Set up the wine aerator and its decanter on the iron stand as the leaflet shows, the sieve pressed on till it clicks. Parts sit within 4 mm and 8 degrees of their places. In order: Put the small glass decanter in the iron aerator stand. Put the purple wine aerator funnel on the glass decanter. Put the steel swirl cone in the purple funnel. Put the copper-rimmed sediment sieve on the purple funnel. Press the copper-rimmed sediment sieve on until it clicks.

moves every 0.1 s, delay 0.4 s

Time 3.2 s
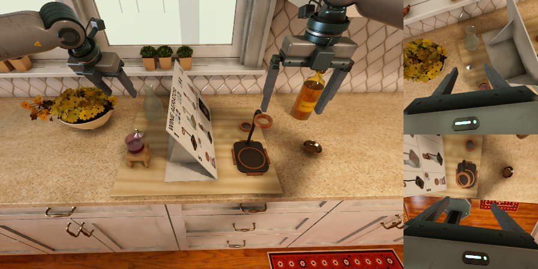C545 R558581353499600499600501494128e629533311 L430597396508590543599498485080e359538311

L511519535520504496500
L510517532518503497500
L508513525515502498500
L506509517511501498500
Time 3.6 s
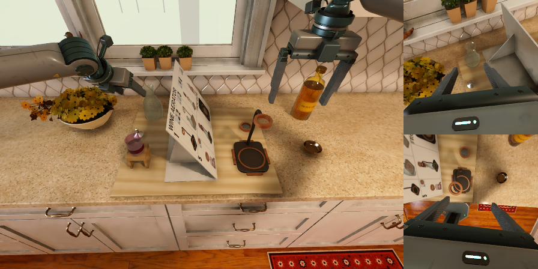C545 R564581361499600499600501494128e630531310 L434605410514576564598499481080e359546312

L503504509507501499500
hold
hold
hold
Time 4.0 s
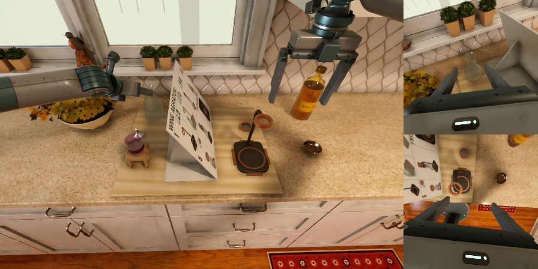C545 R564581361500600500600500494128e630531309 L438612421518561577597500477080e360556314

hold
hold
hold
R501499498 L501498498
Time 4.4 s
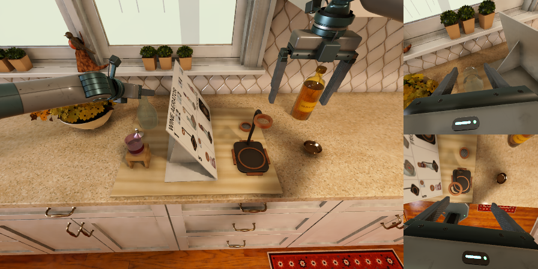C545 R564581361500600500600500494128e630531310 L438612422519558579597500476080e361559314

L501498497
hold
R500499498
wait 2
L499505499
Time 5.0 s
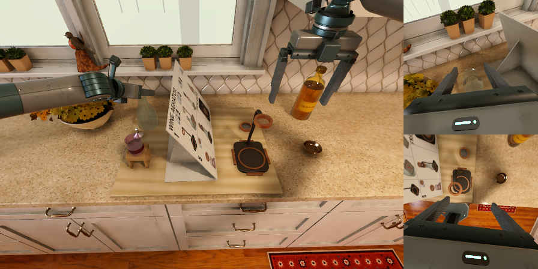C545 R564581361500600500600500494128e630531309 L438612422519557579597500476080e361559314

L499512499
L498519498
L498521498
L498520498
L499516499
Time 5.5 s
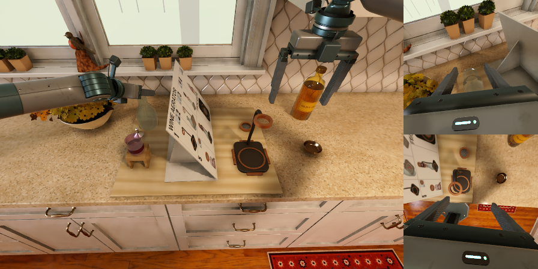C545 R564581361500600500600500494128e630531309 L438613422519557580597500476080e360560314

L499509499
hold
L500500498
L501499498500500500460
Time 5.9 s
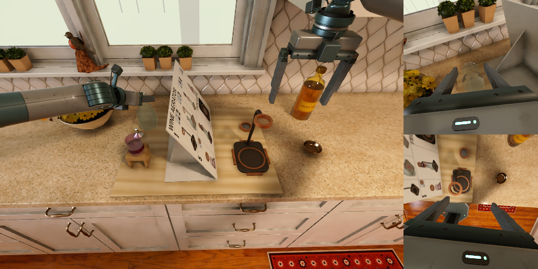C545 R564581361500600500600500494128e630531309 L437620422519558579597500476080e361564314

L501499499500500500460
L500499499500500500460
L500499499500500500460
L500499499500500500490
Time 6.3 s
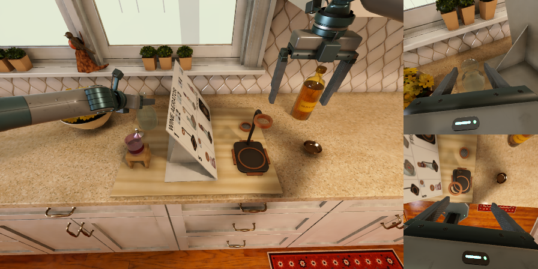C545 R564581361500600500600500494128e630531309 L437623422519557580597500476080e361565314

L500499499500500500490
L500499499500500500490
hold
hold
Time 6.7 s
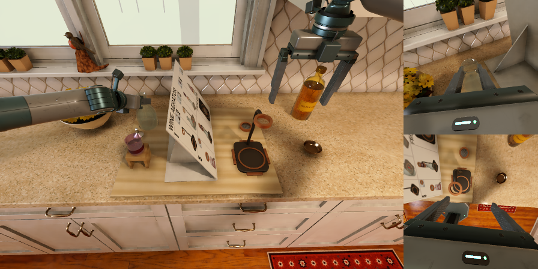C545 R564581361500600500600500494128e630531310 L437623422520558579597500476041e361565314

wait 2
L500488499
L500476499e500483502
L501457499e500476502
L501445498e499471501
Re498501502 L502435498e499468500
R501499498 L501433497e501466500
L501432498
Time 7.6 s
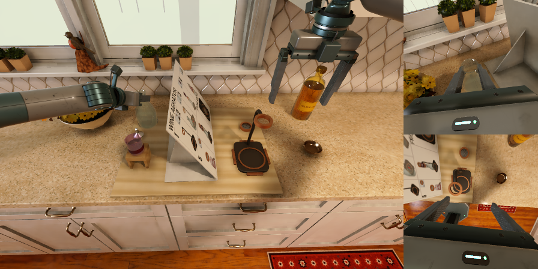C545 R564581361500600500600500494128e630531309 L437618422520558579597500476041e360563314

L501433498
L502432498
L503432498
L506434494
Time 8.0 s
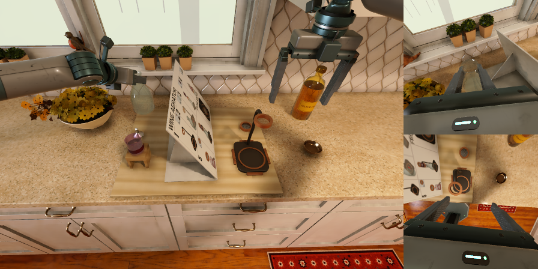C545 R564580361500600500600500494128e630531309 L437596422519558579597500476041e359551313

L511436489e508470502
L522444480e511470504
L532452472e514471506
L541468463
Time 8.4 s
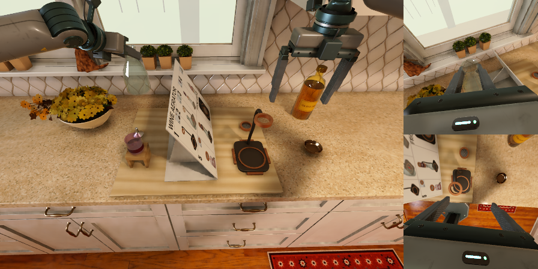C545 R564580361500600500600500494128e630531309 L438571421519558579597500476041e360540312

L546480459
L549491457
L550495456
L549499456
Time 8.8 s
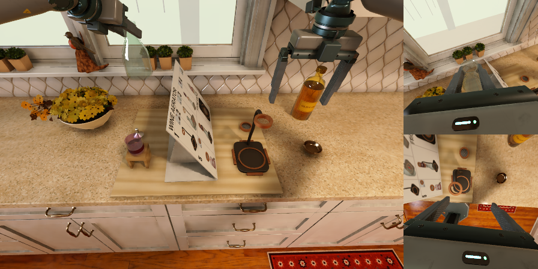C545 R564581361500600500600500494128e630531309 L444555416520558579597500476041e363530313

L549499456e531481518
L550499456e535478518
L550499455
L549503455
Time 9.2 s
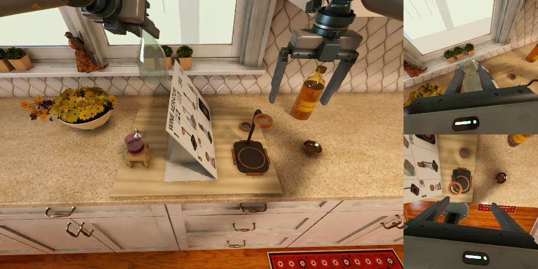C545 R564581361500600500600500494128e630531309 L463550399519557580597500477041e369523317

L548507456
L546516458
L544525460
L541534463
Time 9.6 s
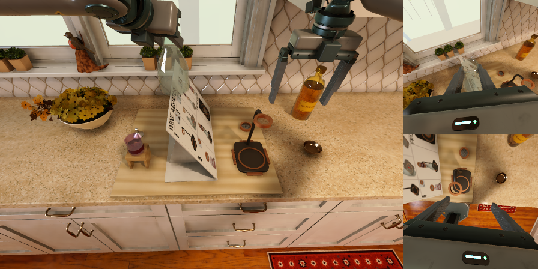C545 R564581361500600500600500494128e630531309 L479550385519558579597500476041e382516323

L537540466
L533546470e555515522
L529550472
L527552473
